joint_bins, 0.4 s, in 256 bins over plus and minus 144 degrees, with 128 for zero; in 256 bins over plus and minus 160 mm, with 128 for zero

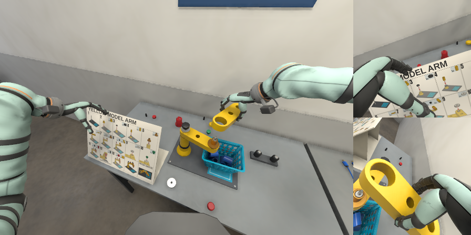R joints 105 85 -95 119 111 -49 25, 462 -200 317, 2 0 -100, 73 68 1, 52, tips 13 8 105, 20 72 105, 6 72 105. L joints 23 49 20 122 114 -121 75, 419 308 309, -3 -42 -91, -100 9 0, 81, tips 13 10 103, 18 -89 104, 3 -90 105. Torso joints 299. Base. Head 2 40. Camera 114 3 632, 72 2 -70, 3 -100 0

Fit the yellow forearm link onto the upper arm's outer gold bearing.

127 129 130 132 139 127 111 115 128 128 128 128 128 128 128 128 128 128 128 128 128 128 128 128 255 128 128 128 128 128 128 128 128 128 128 128 128 128 128 128
